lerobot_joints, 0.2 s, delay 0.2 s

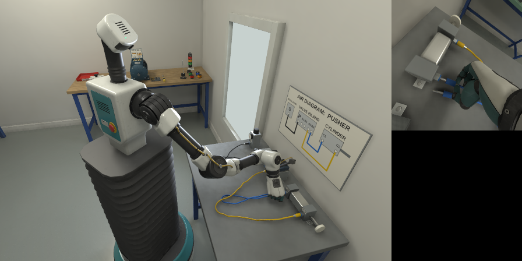R joints 13 40 61 16 -85 122, 351 -626 25, 27 9 -96, -67 -69 -26, 0, tips 16 37 106, 19 54 108, 7 45 63, -10 43 56, -22 42 51. Torso joints 398. Base. Camera -447 -730 892, 66 51 -55, 61 -79 -1
{"j1.pos": 13.5, "j2.pos": 39.7, "j3.pos": 61.3, "j4.pos": 16.1, "j5.pos": -85.3, "j6.pos": 122.3, "grip.pos": 0, "thumb_x.pos": 15.9, "thumb_y.pos": 36.6, "thumb_z.pos": 106.0, "index_x.pos": 19.0, "index_y.pos": 53.8, "index_z.pos": 107.5, "middle_x.pos": 6.6, "middle_y.pos": 44.7, "middle_z.pos": 62.6, "ring_x.pos": -10.3, "ring_y.pos": 42.9, "ring_z.pos": 55.7, "little_x.pos": -22.0, "little_y.pos": 42.2, "little_z.pos": 50.6, "t1.pos": 398.0, "forward.pos": 0.0, "left.pos": 0.0, "turn_left.pos": 0.0}

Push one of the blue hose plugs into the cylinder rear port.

{"j1.pos": 18.1, "j2.pos": 38.9, "j3.pos": 55.6, "j4.pos": 14.2, "j5.pos": -83.7, "j6.pos": 119.7, "grip.pos": 0, "thumb_x.pos": 19.9, "thumb_y.pos": 55.6, "thumb_z.pos": 94.4, "index_x.pos": 22.9, "index_y.pos": 36.3, "index_z.pos": 95.1, "middle_x.pos": 6.6, "middle_y.pos": 44.8, "middle_z.pos": 62.6, "ring_x.pos": -10.5, "ring_y.pos": 43.2, "ring_z.pos": 55.6, "little_x.pos": -21.5, "little_y.pos": 41.7, "little_z.pos": 50.9, "t1.pos": 398.0, "forward.pos": 0.1, "left.pos": -0.1, "turn_left.pos": 0.0}
